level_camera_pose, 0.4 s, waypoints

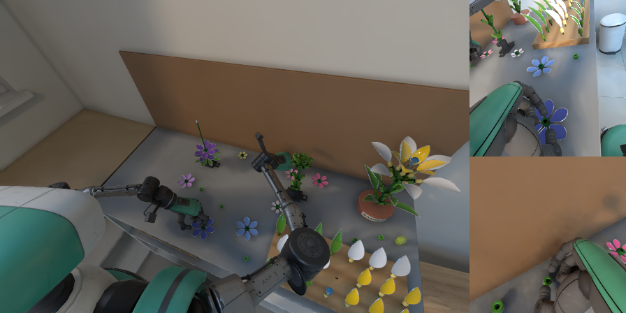R 119 751 580, -10 90 43, 97 0 23, 11, tips 17 28 107, 18 65 108, 7 44 74, -10 40 66, -22 39 60. L -210 725 285, 5 95 -31, -99 0 -15, 12, tips 18 -28 107, 17 -66 108, 6 -44 74, -10 -40 66, -21 -39 60. Base. Camera 761, -7 76 64, 100 10 0
R530688395490590543597500523011t500500500i500500500m500500500r500500500l500500500 L448681321505595469401500485012t500500500i500500500m500500500r500500500l500500500 B500500500

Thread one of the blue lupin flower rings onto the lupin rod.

R530690395490589543597500523012l500500499 Lr500499499
